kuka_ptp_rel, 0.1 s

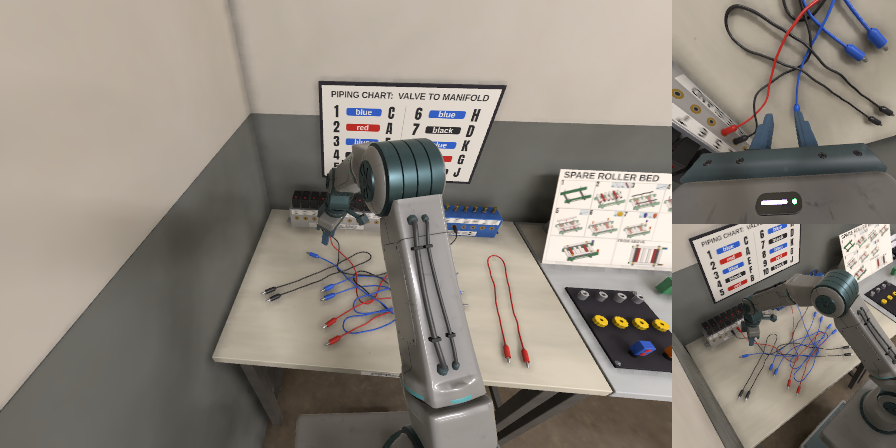R joints -11 41 2 89 11 43 -57, 641 157 87, 10 18 -98, -88 48 0, 30. Torso joints 507. Base. Camera 7 148 706, 75 -2 -66, -2 -100 0

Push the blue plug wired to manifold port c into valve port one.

PTP_REL {A1 -0.92, A2 0.52, A3 0.67, A4 -0.32, A5 -0.39, A6 -0.20, A7 -0.24}
